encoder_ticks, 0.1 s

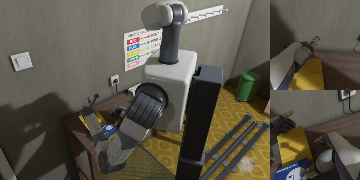R joints -25 31 -33 118 128 42 -37, 395 -150 48, 62 56 -54, 67 -74 1, 96, tips 20 -12 123, 21 100 126, 4 104 126, -13 105 121, -28 103 103. L joints 21 3 -42 85 30 -43 39, 529 -147 89, -10 -69 -71, -98 21 -6, 0, tips 65 -96 80, 23 -80 105, 5 -79 110, -13 -78 106, -32 -69 91. Torso joints 768. Base. Camera -90 723 905, 30 -79 -54, -93 -36 0
1768,2404,1676,3396,3504,2529,1630,96,20,-12,123,21,100,126,4,104,126,-13,105,121,-28,103,103,2292,2077,1576,3016,2392,1557,2491,0,65,-96,80,23,-80,105,5,-79,110,-13,-78,106,-32,-69,91,768,0,0,2048

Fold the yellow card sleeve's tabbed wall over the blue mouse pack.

1767,2397,1675,3375,3466,2525,1633,84,-9,-1,121,21,104,124,4,104,126,-13,105,121,-28,103,103,2293,2075,1576,3015,2388,1554,2493,0,66,-95,80,23,-81,106,5,-78,110,-13,-78,105,-31,-68,91,767,0,0,2048
